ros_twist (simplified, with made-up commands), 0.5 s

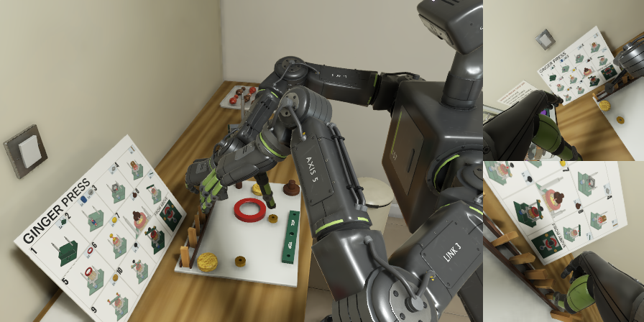R 589 -94 100, -1 -44 -90, 100 -4 1, 17, tips 15 24 124, 15 69 125, 6 43 75, -10 40 66, -21 39 60. L 449 197 307, 0 0 -100, -100 0 0, 96, tips 15 12 123, 21 -106 124, 4 -106 125, -13 -107 122, -28 -104 102. Base. Camera 385 726 736, 9 -84 -54, -99 -11 -1

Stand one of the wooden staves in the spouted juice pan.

right_twist: {linear: {x: -0.001, y: 0.001, z: -0.012}, angular: {x: 0.01, y: 0.00, z: -0.03}}
right_gripper: {position: 0.017}
right_thumb: {thumb_x: 0.000, thumb_y: 0.000, thumb_z: 0.000}
right_index: {index_x: 0.000, index_y: 0.000, index_z: 0.000}
right_middle: {middle_x: 0.000, middle_y: 0.000, middle_z: 0.000}
right_ring: {ring_x: 0.000, ring_y: 0.000, ring_z: 0.000}
right_little: {little_x: 0.000, little_y: 0.000, little_z: 0.000}
left_twist: {linear: {x: 0.000, y: 0.000, z: 0.000}, angular: {x: 0.00, y: 0.00, z: 0.00}}
left_gripper: {position: 0.096}
left_thumb: {thumb_x: 0.000, thumb_y: 0.000, thumb_z: 0.000}
left_index: {index_x: 0.000, index_y: 0.000, index_z: 0.000}
left_middle: {middle_x: 0.000, middle_y: 0.000, middle_z: 0.000}
left_ring: {ring_x: 0.000, ring_y: 0.000, ring_z: 0.000}
left_little: {little_x: 0.000, little_y: 0.000, little_z: 0.000}
cmd_vel: {linear: {x: 0.000, y: 0.000}, angular: {z: 0.000}}
